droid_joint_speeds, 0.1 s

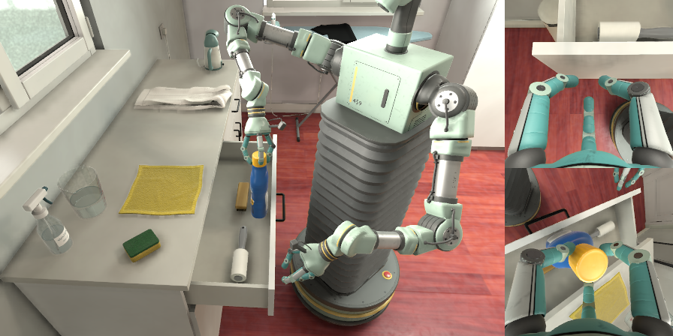R joints -59 128 36 133 -124 31 -97, 422 -173 1008, 29 45 -85, 96 -8 28, 44, tips 0 -31 146, 23 13 144, -29 16 146. L joints 23 27 -31 97 -159 74 -92, 556 134 820, 48 -43 -76, -29 -90 32, 36, tips 0 25 147, 23 -13 146, -23 -13 146. Torso joints 439. Camera 979 523 1724, -46 -61 -64, -79 62 -2

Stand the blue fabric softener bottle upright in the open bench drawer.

[-0.36, 0.05, 0.06, -0.03, -0.54, 0.05, 0.36, 0.79, 0.000, 0.000, 0.000, 0.000, 0.000, 0.000, 0.000, 0.000, 0.000, 0.00, 0.00, 0.00, 0.01, 0.00, 0.01, 0.01, 0.97, 0.000, -0.016, 0.003, 0.000, 0.000, 0.000, 0.000, 0.000, 0.000, -0.002]
